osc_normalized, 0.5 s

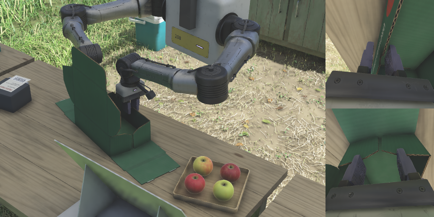R 529 -62 892, 0 0 -100, -100 8 0, 61. L 455 67 876, 0 0 -100, 100 -8 0, 25. Base. Camera 1420 1267 1846, -58 -62 -54, -74 68 1

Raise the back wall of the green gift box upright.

[0.000, 0.001, -0.002, -0.005, -0.005, -0.001, -0.04, 0.095, 0.220, 0.256, -0.010, 0.015, 0.293, 0.47, 0.000, 0.000, 0.000]
